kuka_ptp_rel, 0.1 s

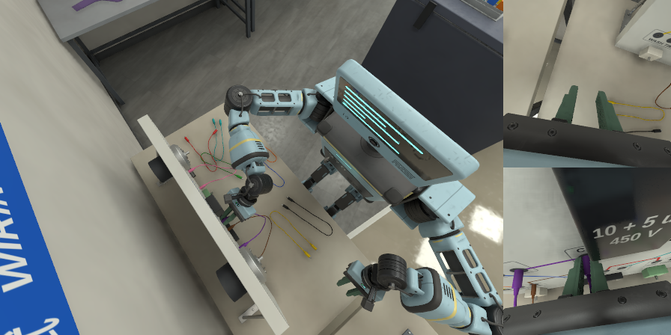R joints 128 34 -102 109 53 -72 84, 609 -132 276, 74 0 -67, 0 -100 0, 11. L joints 111 72 -74 140 77 -92 70, 409 297 254, 42 3 -90, 8 -100 0, 30. Torso joints 443. Base. Camera 605 41 1133, -22 -30 -93, -80 60 -1

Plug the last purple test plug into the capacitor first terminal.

R: PTP_REL {A1 0.01, A2 -0.05, A3 0.00, A4 -0.06, A5 0.06, A6 -0.05, A7 -0.01}
R: GRIP(30.3)
